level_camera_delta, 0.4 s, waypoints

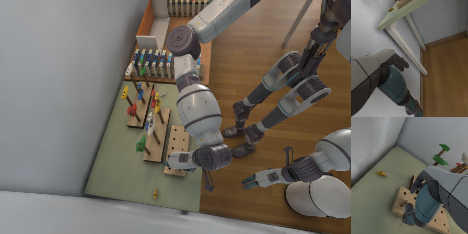R -42 790 156, -6 100 2, -97 -6 22, 18, tips 24 31 133, 26 86 135, 9 55 93. L 352 975 122, 0 100 0, 96 0 28, 119, tips 21 14 152, 30 -130 154, 6 -130 154. Base. Camera 1627, -7 89 46, 100 8 0

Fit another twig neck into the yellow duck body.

R498511502499500501501t500500500i500500500m500500499 L500500500500500500500t500500500i500500500m500500500 B500500500
